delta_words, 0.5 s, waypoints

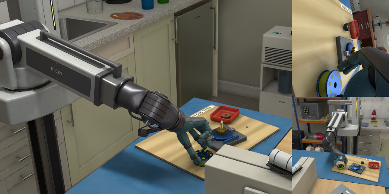R 120 709 1163, 48 85 -21, 39 0 92, 69, tips 15 6 122, 24 90 123, 6 89 123, -8 32 78, -18 32 70. Camera 751, -2 41 91, 100 6 0

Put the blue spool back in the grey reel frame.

R down 13 tipaway 0 close 22t500507500i500487500m500490500r500500499l500500501
